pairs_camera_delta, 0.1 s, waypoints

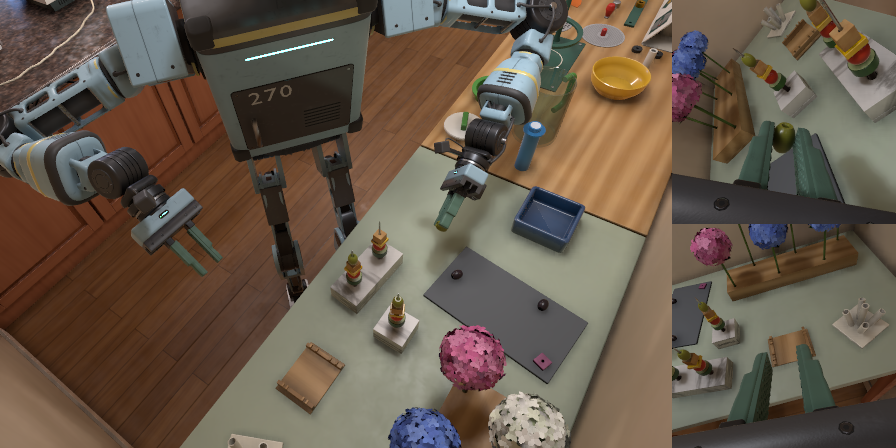R -219 66 819, 68 73 12, -63 65 -42, 24. L 225 -4 1006, -47 88 -10, -16 3 99, 19. Base. Camera 972, -7 -59 -80

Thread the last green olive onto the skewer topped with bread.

R: position x=+0 y=+0 z=+0 | L: position x=-26 y=-20 z=+5 rotation rx=+2.0 ry=-16.0 rz=+5.0 grip=-1 | base forward=+0 left=+0 turn_left=+0.0
